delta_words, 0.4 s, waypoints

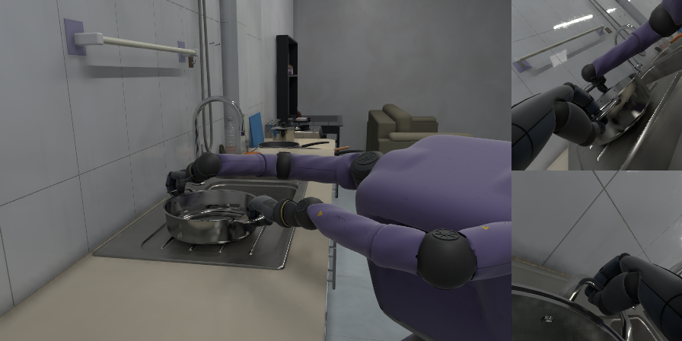R -266 367 1230, -30 91 30, -64 -42 65, 0, tips 17 37 104, 26 40 105, 7 40 105. L -9 363 963, -45 76 46, 55 65 -53, 0, tips 17 -36 103, 26 -42 105, 7 -42 105. Camera 437, 0 23 97, 100 2 0

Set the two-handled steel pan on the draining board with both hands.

R down 3 ccw 1t504524487i500484489m500492496 L right 1 down 3 ccw 1t503480490i500515491m500508495
